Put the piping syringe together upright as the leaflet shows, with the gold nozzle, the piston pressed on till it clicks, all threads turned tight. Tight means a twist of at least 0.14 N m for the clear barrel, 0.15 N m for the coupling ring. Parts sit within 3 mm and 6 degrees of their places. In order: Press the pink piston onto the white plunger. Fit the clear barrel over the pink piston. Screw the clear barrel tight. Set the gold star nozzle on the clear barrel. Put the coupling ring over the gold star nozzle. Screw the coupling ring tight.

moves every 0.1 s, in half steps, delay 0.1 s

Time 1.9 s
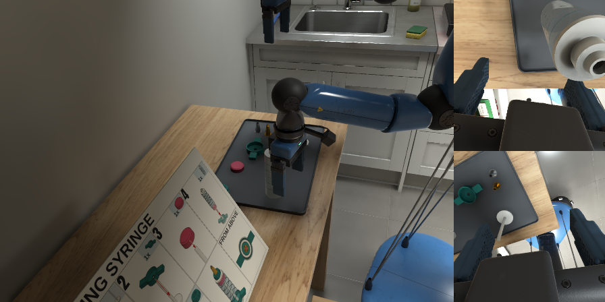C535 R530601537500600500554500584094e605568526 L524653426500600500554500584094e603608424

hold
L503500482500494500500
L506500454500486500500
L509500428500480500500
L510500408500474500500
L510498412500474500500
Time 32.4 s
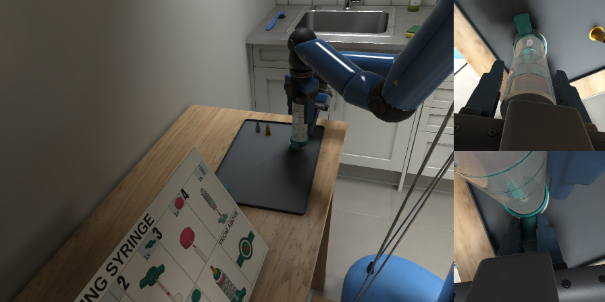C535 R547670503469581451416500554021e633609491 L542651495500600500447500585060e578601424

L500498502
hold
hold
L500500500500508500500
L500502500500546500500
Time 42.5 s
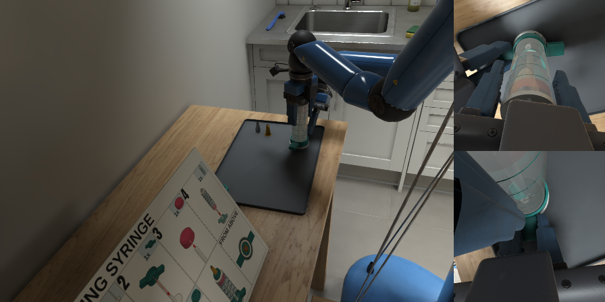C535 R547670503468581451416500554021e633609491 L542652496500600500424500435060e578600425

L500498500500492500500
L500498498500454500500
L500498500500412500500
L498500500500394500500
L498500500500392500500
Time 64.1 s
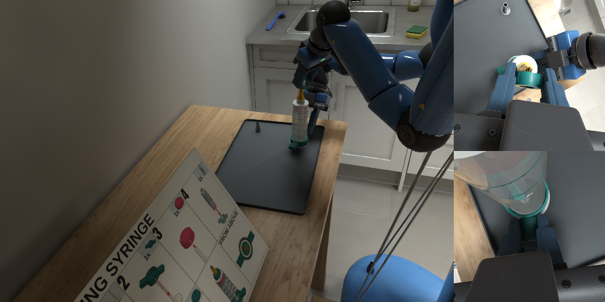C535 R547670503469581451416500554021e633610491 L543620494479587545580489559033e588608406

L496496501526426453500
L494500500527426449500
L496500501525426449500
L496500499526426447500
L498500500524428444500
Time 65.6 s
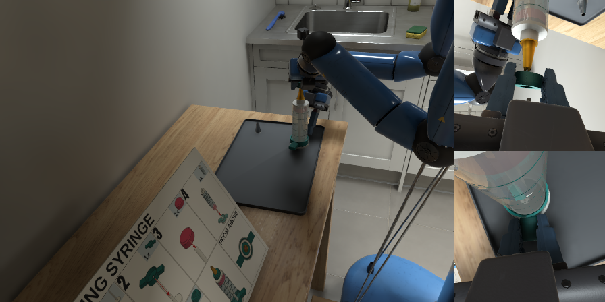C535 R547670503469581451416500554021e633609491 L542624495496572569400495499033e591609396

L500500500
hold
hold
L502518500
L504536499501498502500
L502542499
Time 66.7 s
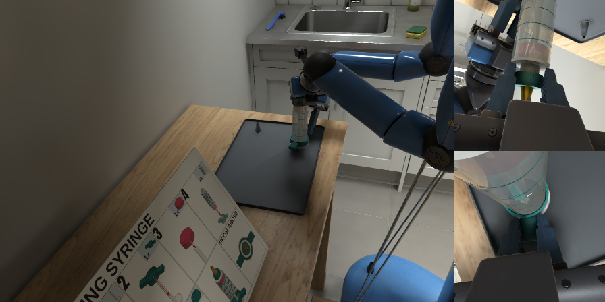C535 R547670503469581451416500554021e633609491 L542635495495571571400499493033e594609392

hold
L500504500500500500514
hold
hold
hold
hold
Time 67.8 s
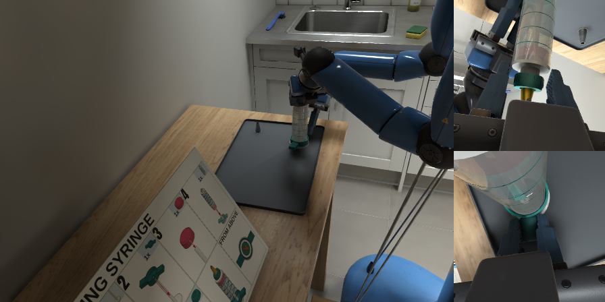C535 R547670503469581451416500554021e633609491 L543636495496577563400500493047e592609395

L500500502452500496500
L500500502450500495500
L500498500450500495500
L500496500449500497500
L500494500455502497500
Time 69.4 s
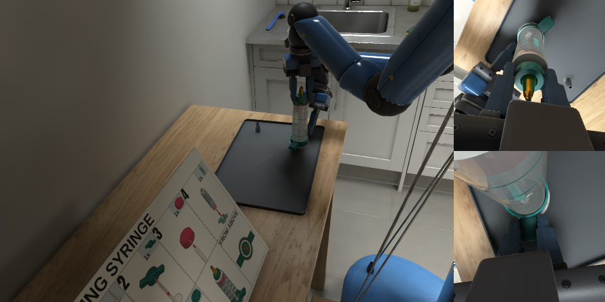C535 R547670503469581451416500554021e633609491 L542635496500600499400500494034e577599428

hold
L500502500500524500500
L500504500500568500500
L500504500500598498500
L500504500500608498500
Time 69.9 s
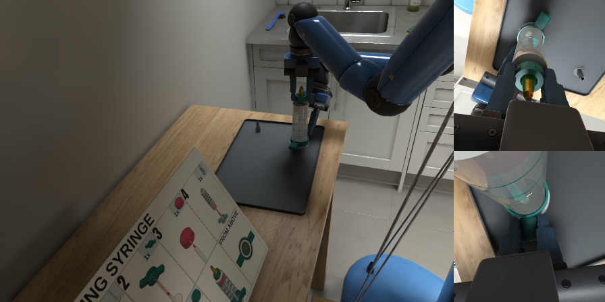C535 R547670503469581451416500554021e633609491 L542635496500600499404500527033e577599428

L500504500500610498500
L500504500500610498500
L500504500502610499500
L500504500502610499500
L500504502500610498500
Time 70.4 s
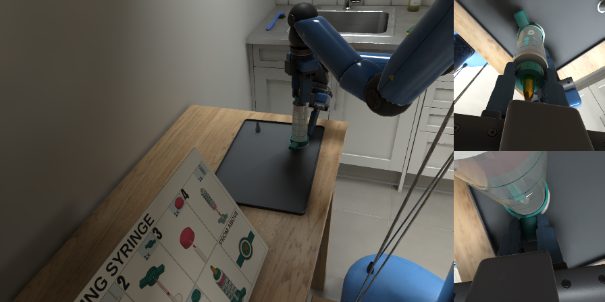C535 R547670503469582451416500554021e633609491 L542635495500600499474501597033e577599428

L500504502500610498500
L500504502502610499500
L501504502502610499500
L501504502501610496500
L500504502501612496500
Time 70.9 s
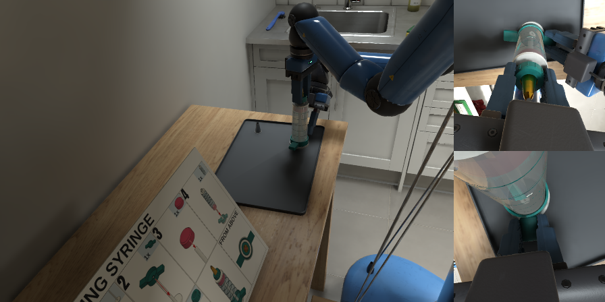C535 R547670503469582451416500554021e633609491 L542635495499600498570502572033e577599428

L500504502503610497500
L502504500503610497500
L502504500501610496500
L502504500500610498500
L502504500500610498500
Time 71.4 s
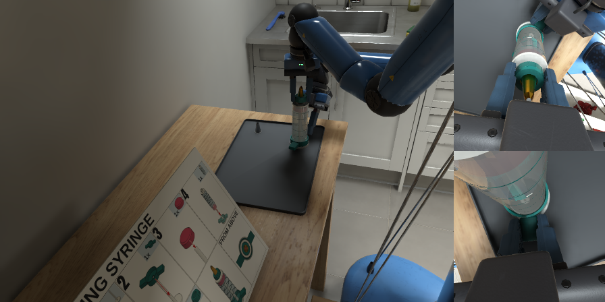C535 R547670503469582451416500554021e633609491 L542635495499600499597500476033e577599428

L502504500501610496500
L500504500499610496500
L500504500499610498500
L500504500500586498500
L502504500500542498500
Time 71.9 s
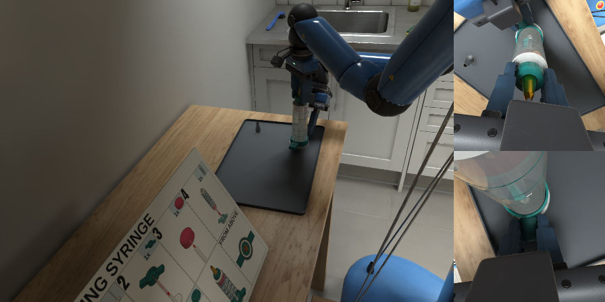C535 R547670503469581451416500554021e633609491 L542635496500600499531499405033e577599428

hold
hold
L500504500500500500514
hold
hold
hold
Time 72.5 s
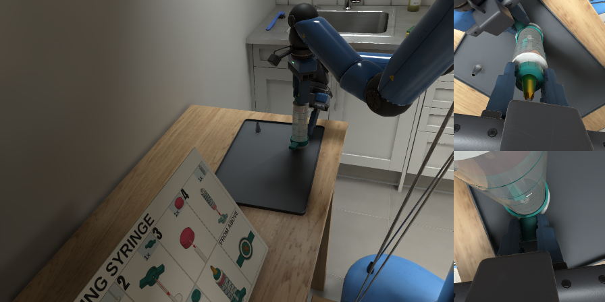C535 R547670503469581451416500554021e633609491 L542635496500600499521499402033e577599428

hold
hold
L500500500500492500500
L500498500500456500500
L500498500500420500500
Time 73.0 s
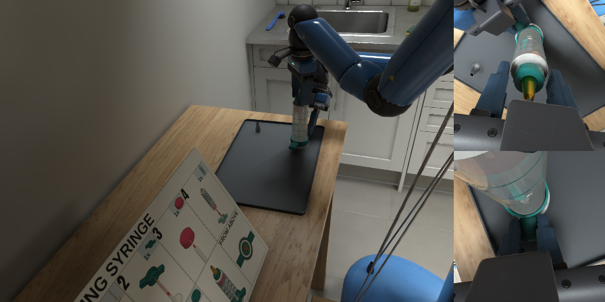C535 R547670503469581451416500554021e633609491 L542636496500600499528499404047e577599427

L500498500500402500500
L500498500500398500500
L500498500500398500500
L500498500500400502500
L500498500500400502500
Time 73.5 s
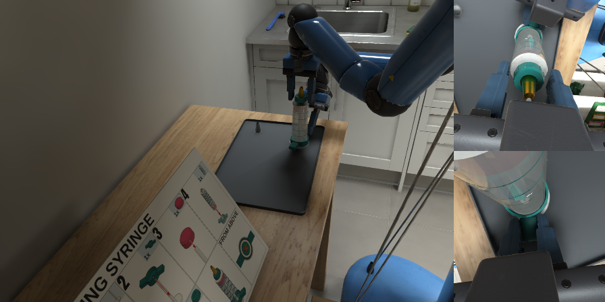C535 R547670503469581451416500554021e633609491 L542635496500600499594499465047e577599428

L500500500500398500500
L500500500500398500500
L500500500500398500500
L500500500500398500500
L500500500500398500500
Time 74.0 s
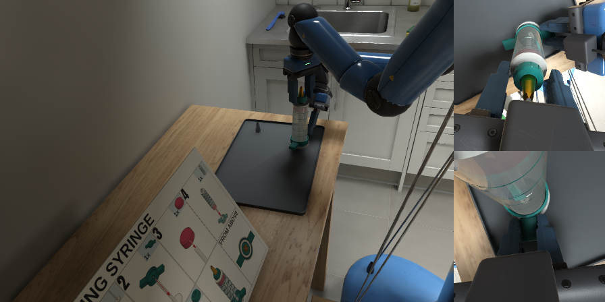C535 R547670503469581451416500554021e633609491 L543635496500600499582500557047e577599428

L500500500500400500500
L500500500500400502500
L498500500500398502500
L500500500500398500500
L500500500500398500500
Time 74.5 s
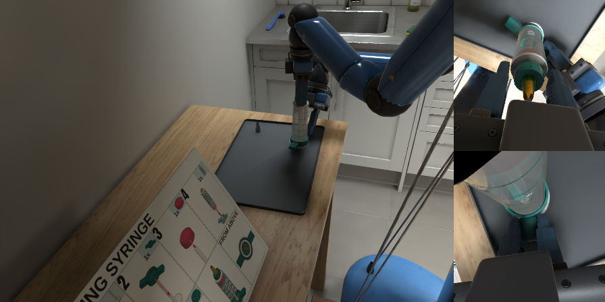C535 R547670503469581451416500554021e633609491 L542635496500600499499501600047e577599428

L500500500500406500500
L500500500500442500500
L500500500500480500500
hold
L500498500500500500500
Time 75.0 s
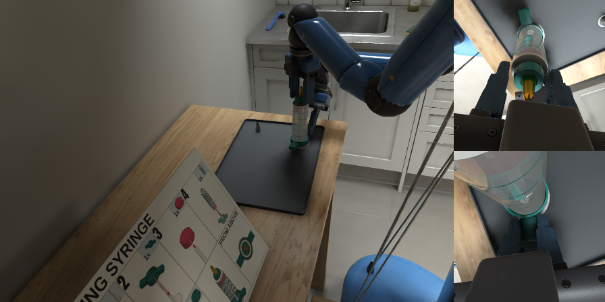C535 R547670503469581451416500554021e633609491 L543635496500600499447501585047e577599428

L500498500500500500481
hold
hold
hold
hold
hold
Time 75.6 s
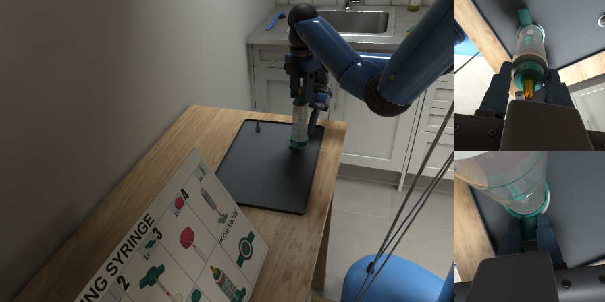C535 R547670503469581451416500554021e633609491 L543635496500600499447501585035e577599428

L500500500500508500500
L500502500500546500500
L500502500500586500500
L500502500500606500500
L500502500500610498500
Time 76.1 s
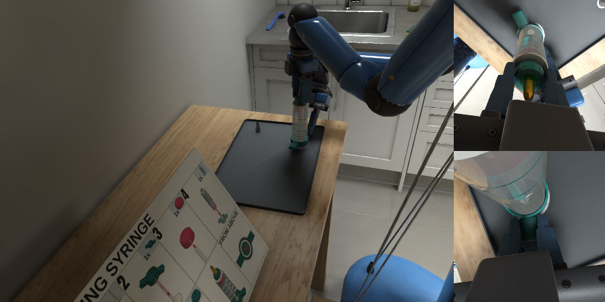C535 R547670503469581451416500554021e633609491 L543635496500600499478501598034e577599428

L498502501500608498500
L500502502502608499500
L500502502502608499500
L500502502502608499500
L500502502500610498500
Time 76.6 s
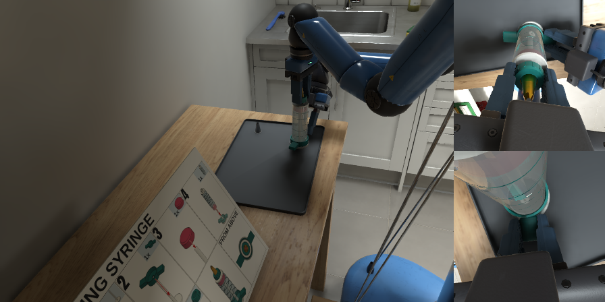C535 R547670503469582451416500554021e633609491 L542635495500600499573501569034e577599428

L502502500500610498500
L502502500501610496500
L502502500501608496500
L500502500501608496500
L500502500500608498500
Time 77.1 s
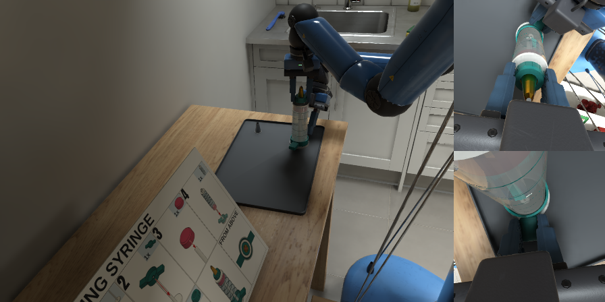C535 R547670503469581451416500554021e633609491 L542635496500600499596500472034e577599428

L500502500500610498500
L502502500500610498500
L500502500500608498500
L500502500500608498500
L500502500500608498500
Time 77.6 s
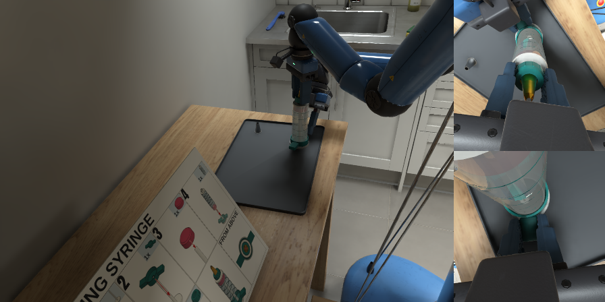C535 R547670503469581451416500554021e633609491 L542635495500600499525499403034e577599428

L500502500500610500500
L501502502502610499500
L500502502502602499500
L500502500502562499500
L500500500500522498500
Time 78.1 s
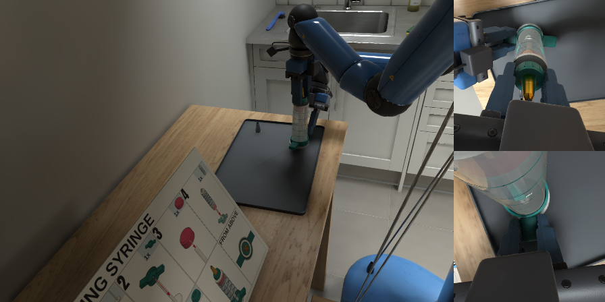C535 R547670503469582451416500554021e633609491 L542636496500600499431499428034e577599428

hold
hold
L502500500500498500513
hold
L500500500502500499500
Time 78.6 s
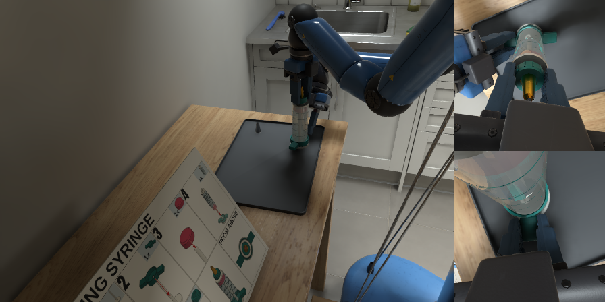C535 R547670503469581451416500554021e633609491 L542636496500600499424499435034e577599428

hold
L500500500500492500500
L500500500500454500500
L500500500500414500500
L500500500500394500500
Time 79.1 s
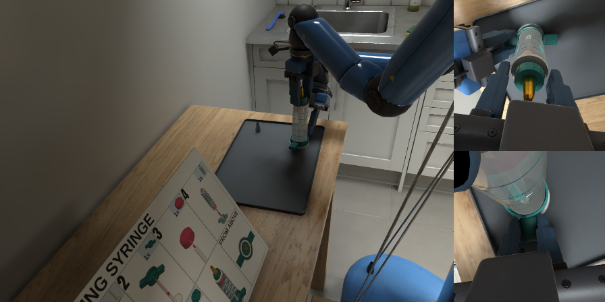C535 R547670503469581451416500554021e633609491 L543636496500600499435500424047e577599427

L500500500500390500500
L500500500500392500500
L500500500498392500500
L500500500498392501500
L498498500500392502500
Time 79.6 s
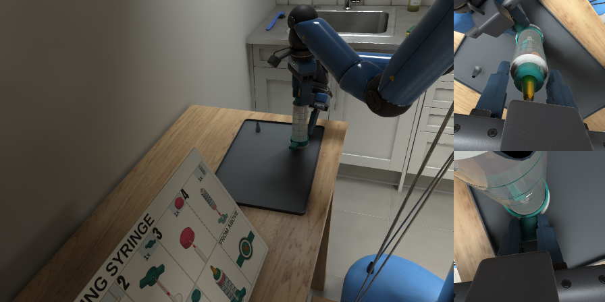C535 R547670503469581451416500554021e633609491 L543636496501600499531499405047e577599427

L500498500500390500500
L500500500500390500500
L500500500500392502500
L500500500500392502500
L500500500500390500500
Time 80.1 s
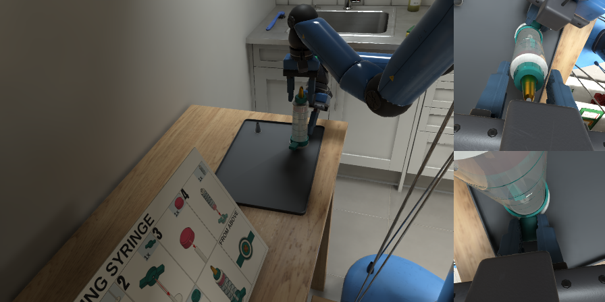C535 R547670503469581451416500554021e633609491 L542636496500600499598500478047e577599427

L500500500500392500500
L500500500500392500500
L500500500500392500500
L498500500500390500500
L500500500500390500500
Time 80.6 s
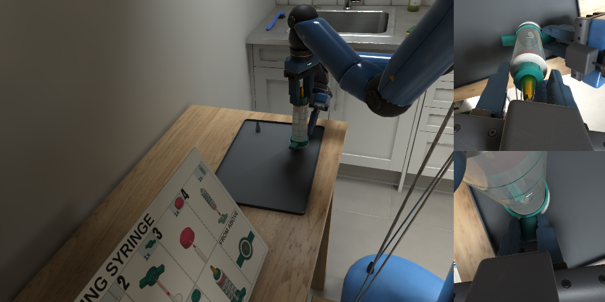C535 R547670503469581451416500554021e633609491 L543636496500600499569500573047e577599427

L500500500500392502500
L500500500500392502500
L500500500500390500500
L500498500500398500500
L500498500500438500500
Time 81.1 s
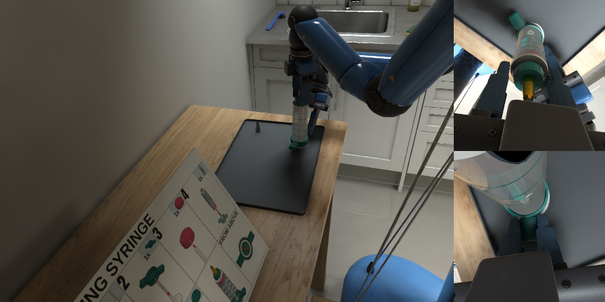C535 R547670503469581451416500554021e633609491 L543636496500600499472501596047e577599427

L500500500500480500500
hold
L500500500500500500500
hold
L500500500500500500481
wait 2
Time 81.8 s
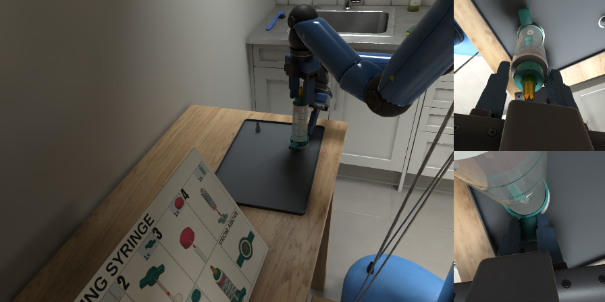C535 R547670503469581451416500554021e633609491 L543636496500600499446501584047e577599427

hold
hold
hold
L500500500500508500500
L500500500500544500500
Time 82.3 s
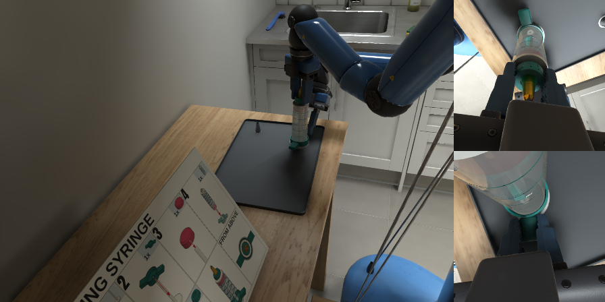C535 R547670503469581451416500554021e633609491 L543636496500600499446501584034e577599427

L500500500500582500500
L500500500500598498500
L500500502500602498500
L500500502500602498500
L500500502502602499500
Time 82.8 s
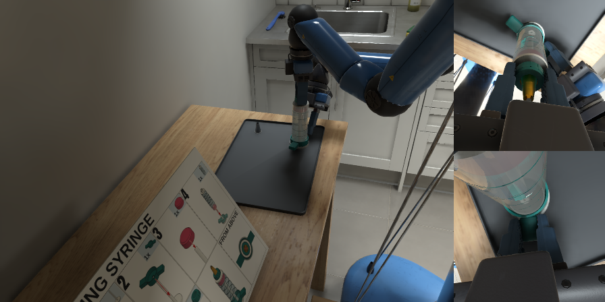C535 R547670503469581451416500554021e633609491 L543636495500600498515501599034e577599428

L500500502502602499500
L500500502502604499500
L500500502502604499500
L500500500502602499500
L502500500501602496500
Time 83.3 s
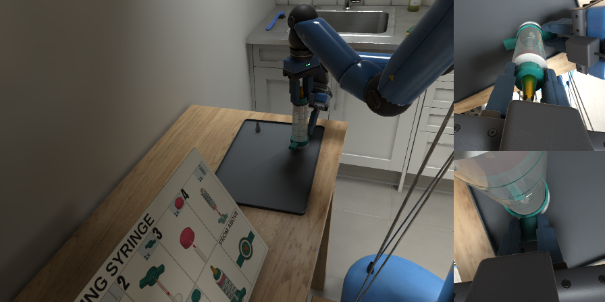C535 R547670503469581451416501554021e633609491 L542636495500600498590501543034e577599428

L502500500501602496500
L502500500501602496500
L502500500500604498500
L500500500500604498500
L500500500500602498500
